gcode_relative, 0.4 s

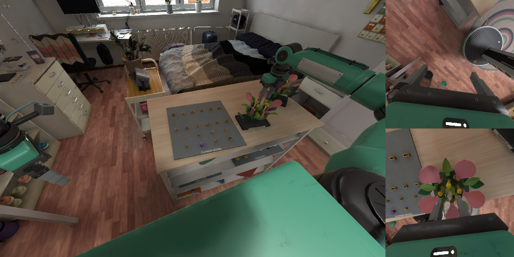R 530 -590 1041, 3 0 -100, -14 -99 0, 34. L 411 284 1104, -1 1 -100, -83 -55 0, 110. Base. Camera 136 -20 1449, 60 -24 -76, -36 -93 1

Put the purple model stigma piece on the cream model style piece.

T1 G91 G1 X-8.6 Y62.5 Z20.8 A-0.1 B0.2 C0.0 S33.9
